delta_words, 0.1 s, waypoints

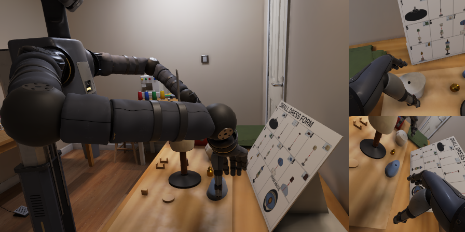R 105 329 552, 0 100 0, 41 0 91, 96, tips 15 -12 123, 21 106 124, 4 106 125, -12 107 122, -28 104 103. L 149 359 971, 1 90 -44, -100 0 -3, 96, tips 15 11 123, 21 -99 126, 4 -105 125, -13 -105 121, -28 -103 103. Base. Camera 1270, -2 25 97, 100 8 0

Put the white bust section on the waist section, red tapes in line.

R right 0 tipaway 0t500500501i500501500m500500500r500500500l500502500 L down 5t500500500i500496498m500500500r500500500l500500500 B500500500
